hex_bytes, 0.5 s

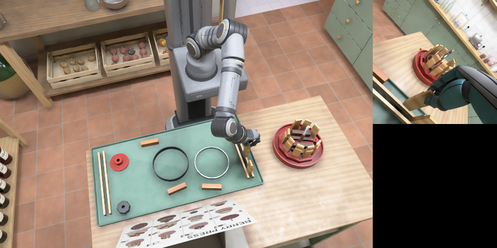R 173 967 496, 1 100 0, 97 -1 24, 3, tips 13 33 105, 18 49 105, 4 49 105. Base. Camera 1128, -5 85 52, 100 5 0

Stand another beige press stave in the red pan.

80381B801801800800FFF8008008008008008008008008007FFB68808
